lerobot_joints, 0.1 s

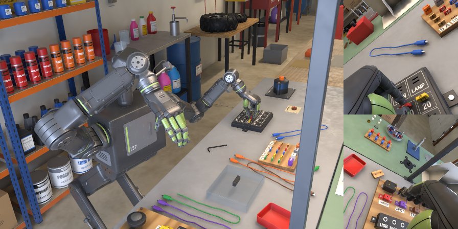R joints 136 38 -84 96 -81 101 -120, 420 -143 1185, 0 0 -100, 100 0 0, 96, tips 15 -12 123, 21 106 124, 4 106 125, -13 107 122, -28 104 102. L joints -27 51 78 115 68 -100 -2, 251 585 909, 5 2 -100, -95 -31 -5, 0, tips 15 -40 124, 17 -54 125, 7 -45 64, -10 -42 57, -22 -41 52. Torso joints 288. Base. Camera 1056 -758 1676, -64 63 -44, 72 69 -5
{"right_j1.pos": 136.1, "right_j2.pos": 37.6, "right_j3.pos": -84.1, "right_j4.pos": 96.3, "right_j5.pos": -81.4, "right_j6.pos": 100.6, "right_j7.pos": -120.0, "right_grip.pos": 100, "right_thumb_x.pos": 14.9, "right_thumb_y.pos": -12.0, "right_thumb_z.pos": 123.1, "right_index_x.pos": 21.1, "right_index_y.pos": 105.6, "right_index_z.pos": 124.2, "right_middle_x.pos": 3.9, "right_middle_y.pos": 106.3, "right_middle_z.pos": 125.3, "right_ring_x.pos": -12.5, "right_ring_y.pos": 106.7, "right_ring_z.pos": 121.6, "right_little_x.pos": -28.1, "right_little_y.pos": 104.3, "right_little_z.pos": 102.2, "left_j1.pos": -26.9, "left_j2.pos": 51.1, "left_j3.pos": 77.5, "left_j4.pos": 115.2, "left_j5.pos": 67.6, "left_j6.pos": -99.8, "left_j7.pos": -1.7, "left_grip.pos": 0, "left_thumb_x.pos": 15.3, "left_thumb_y.pos": -39.9, "left_thumb_z.pos": 123.6, "left_index_x.pos": 16.6, "left_index_y.pos": -53.7, "left_index_z.pos": 124.9, "left_middle_x.pos": 6.7, "left_middle_y.pos": -45.1, "left_middle_z.pos": 63.5, "left_ring_x.pos": -9.8, "left_ring_y.pos": -42.3, "left_ring_z.pos": 56.7, "left_little_x.pos": -21.8, "left_little_y.pos": -41.3, "left_little_z.pos": 51.8, "t1.pos": 288.4, "forward.pos": 0.0, "left.pos": 0.0, "turn_left.pos": 0.0}

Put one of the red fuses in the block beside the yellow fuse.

{"right_j1.pos": 136.1, "right_j2.pos": 37.5, "right_j3.pos": -84.1, "right_j4.pos": 96.3, "right_j5.pos": -81.4, "right_j6.pos": 100.7, "right_j7.pos": -120.0, "right_grip.pos": 100, "right_thumb_x.pos": 14.9, "right_thumb_y.pos": -12.0, "right_thumb_z.pos": 123.1, "right_index_x.pos": 21.1, "right_index_y.pos": 105.6, "right_index_z.pos": 124.3, "right_middle_x.pos": 3.9, "right_middle_y.pos": 106.3, "right_middle_z.pos": 125.3, "right_ring_x.pos": -12.6, "right_ring_y.pos": 106.7, "right_ring_z.pos": 121.6, "right_little_x.pos": -28.2, "right_little_y.pos": 104.3, "right_little_z.pos": 102.2, "left_j1.pos": -27.3, "left_j2.pos": 51.0, "left_j3.pos": 76.6, "left_j4.pos": 114.5, "left_j5.pos": 67.4, "left_j6.pos": -100.1, "left_j7.pos": -1.9, "left_grip.pos": 0, "left_thumb_x.pos": 20.2, "left_thumb_y.pos": -70.4, "left_thumb_z.pos": 107.6, "left_index_x.pos": 22.7, "left_index_y.pos": -23.4, "left_index_z.pos": 107.3, "left_middle_x.pos": 6.7, "left_middle_y.pos": -45.1, "left_middle_z.pos": 63.8, "left_ring_x.pos": -9.8, "left_ring_y.pos": -43.3, "left_ring_z.pos": 55.7, "left_little_x.pos": -21.8, "left_little_y.pos": -41.3, "left_little_z.pos": 50.8, "t1.pos": 288.2, "forward.pos": 0.0, "left.pos": 0.0, "turn_left.pos": 0.0}
